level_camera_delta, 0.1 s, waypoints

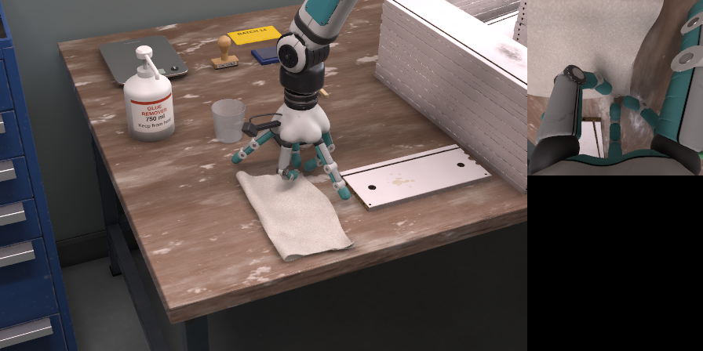R 68 784 1114, 0 100 -1, 50 0 87, 26, tips 0 -21 133, 112 -36 129, 12 17 133, -12 17 132, -112 -36 130. Camera 797, 0 58 82, 100 0 0

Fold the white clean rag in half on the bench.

R499510500500501500501t500499500i500500500m500500500r500501500l497499497
